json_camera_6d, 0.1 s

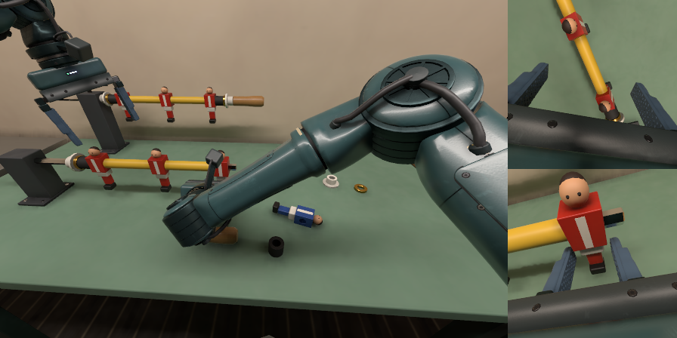R -81 31 495, 7 -22 97, 100 3 -6, 46. L -319 -93 422, 22 80 56, -63 56 -54, 110. Base. Head 4 33. Camera 373, 0 -84 -55
{"right": {"position": [-0.081, 0.031, 0.495], "rotation": [0.012, -0.976, -0.216, 0.998, 0.026, -0.062], "gripper": 0.046}, "left": {"position": [-0.319, -0.093, 0.422], "rotation": [0.747, 0.237, -0.621, -0.628, 0.557, -0.544], "gripper": 0.110}, "base": [0.000, 0.000, 0.000], "head": [0.065, 0.580]}

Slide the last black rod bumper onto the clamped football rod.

{"right": {"position": [-0.080, 0.037, 0.475], "rotation": [-0.007, -0.990, -0.139, 0.999, 0.000, -0.046], "gripper": 0.046}, "left": {"position": [-0.319, -0.093, 0.422], "rotation": [0.747, 0.237, -0.621, -0.628, 0.557, -0.543], "gripper": 0.110}, "base": [0.000, 0.000, 0.000], "head": [0.065, 0.578]}
